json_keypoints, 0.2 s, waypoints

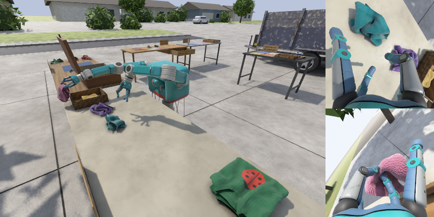R 871 -289 199, 97 -1 -23, -23 1 -97, 3, tips 0 -9 123, 85 0 118, 0 8 120, -83 0 119. L 548 156 162, 49 0 -87, 87 0 49, 34, tips 0 24 123, 92 0 112, 0 -23 123, -92 0 112. Base. Camera 892 1174 640, -50 -72 -49, -82 58 -1
{"right": {"points": [753.9, -287.6, 227.3, 873.3, -288.9, 210.5, 867.8, -288.7, 188.0], "thumb": [0.0, -9.0, 123.5], "index": [84.9, 0.0, 117.6], "middle": [0.0, 7.6, 119.5], "ring": [-83.2, 0.0, 118.7]}, "left": {"points": [489.1, 156.1, 266.3, 571.7, 156.2, 175.2, 524.7, 156.4, 148.6], "thumb": [0.0, 24.1, 123.1], "index": [92.0, 0.0, 112.2], "middle": [0.0, -23.3, 122.8], "ring": [-92.1, 0.0, 112.1]}, "base": [0.0, 0.0, 0.000]}

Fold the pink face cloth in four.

{"right": {"points": [750.1, -287.0, 201.3, 869.6, -288.2, 187.0, 865.5, -288.1, 167.1], "thumb": [0.0, 8.2, 112.3], "index": [84.8, 0.0, 118.0], "middle": [0.0, -10.2, 108.0], "ring": [-84.9, 0.0, 117.4]}, "left": {"points": [489.1, 156.2, 266.9, 571.7, 156.4, 175.8, 524.7, 156.6, 149.2], "thumb": [0.0, 24.3, 123.0], "index": [96.0, 0.0, 108.3], "middle": [0.0, -23.4, 122.8], "ring": [-96.0, 0.0, 108.2]}, "base": [-0.2, 0.0, 0.000]}
